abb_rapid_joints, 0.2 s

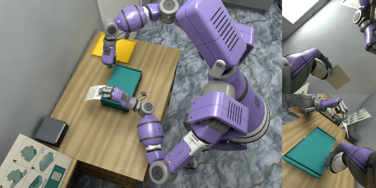R joints 122 23 -102 62 119 -69 -53, 592 -73 985, -2 -21 -98, 6 98 -21, 0, tips 15 41 124, 23 50 125, 6 50 125, -10 41 60. L joints 56 45 -57 124 -57 -64 90, 563 139 1056, 95 2 -32, -32 0 -95, 0, tips 15 -41 124, 23 -52 125, 6 -51 125, -10 -43 55. Torso joints 432. Base. Camera 225 572 1994, 15 -45 -88, -96 -29 -2
T_ROB_R: MoveAbsJ [121.6,23.2,-101.5,62.3,119.1,-68.6,-53.0], vmax, fine, tool0;
T_ROB_R: g_MoveTo 0.0;
T_ROB_R: Set_thumb [15.0,41.5,123.7];
T_ROB_R: Set_index [23.3,50.4,125.2];
T_ROB_R: Set_middle [6.0,49.9,124.9];
T_ROB_R: Set_ring [-10.4,41.4,59.9];
T_ROB_L: MoveAbsJ [55.9,45.3,-57.2,123.8,-57.1,-63.5,90.3], vmax, fine, tool0;
T_ROB_L: g_MoveTo 0.0;
T_ROB_L: Set_thumb [15.3,-41.3,123.6];
T_ROB_L: Set_index [23.5,-52.5,124.7];
T_ROB_L: Set_middle [5.7,-51.4,125.2];
T_ROB_L: Set_ring [-10.0,-43.3,55.3];
Set_torso [432.4];
Set_base [0.0,0.0,0.0];

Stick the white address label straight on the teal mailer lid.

T_ROB_R: MoveAbsJ [121.7,23.5,-101.6,62.7,118.8,-68.2,-52.7], vmax, fine, tool0;
T_ROB_R: Set_thumb [15.2,43.3,122.2];
T_ROB_R: Set_index [22.7,48.4,124.4];
T_ROB_R: Set_middle [5.9,47.9,124.2];
T_ROB_R: Set_ring [-10.4,41.3,59.2];
T_ROB_L: MoveAbsJ [54.8,39.0,-59.7,126.3,-58.5,-66.3,83.7], vmax, fine, tool0;
T_ROB_L: Set_thumb [16.3,-54.5,118.1];
T_ROB_L: Set_index [21.8,-46.7,122.4];
T_ROB_L: Set_middle [5.3,-43.8,120.8];
T_ROB_L: Set_ring [-10.0,-42.9,55.7];
Set_base [0.1,0.0,0.0];
